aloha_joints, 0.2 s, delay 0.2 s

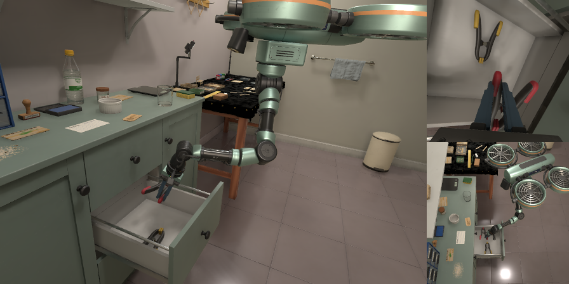R joints 90 -39 -93 94 133 74 -78, 476 174 176, 35 -13 -93, 91 -18 37, 14. Torso joints 351. Camera 373 1019 776, -10 -92 -38, -99 7 8
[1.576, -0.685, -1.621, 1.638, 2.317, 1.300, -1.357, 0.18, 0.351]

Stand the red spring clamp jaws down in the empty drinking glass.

[1.292, -0.728, -1.547, 2.023, 2.208, 1.358, -1.172, 0.00, 0.350]
